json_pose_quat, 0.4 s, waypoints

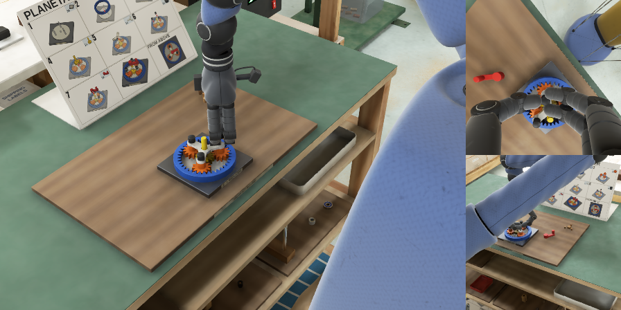R 599 -72 85, -1 0 -100, -78 62 1, 3, tips 0 -15 158, 15 11 160, -15 12 160. Camera -186 630 927, 55 -52 -65, -69 -72 -2
{"arm": {"position": [0.599, -0.072, 0.085], "rotation": [0.002, 0.435, -0.901, -0.003], "gripper": 0.003, "thumb": [0.000, -0.015, 0.158], "index": [0.015, 0.011, 0.160], "middle": [-0.015, 0.012, 0.160]}}

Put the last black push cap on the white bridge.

{"arm": {"position": [0.600, -0.068, 0.083], "rotation": [0.000, 0.439, -0.898, -0.004], "gripper": 0.001, "thumb": [0.000, -0.013, 0.157], "index": [0.015, 0.010, 0.159], "middle": [-0.015, 0.010, 0.159]}}
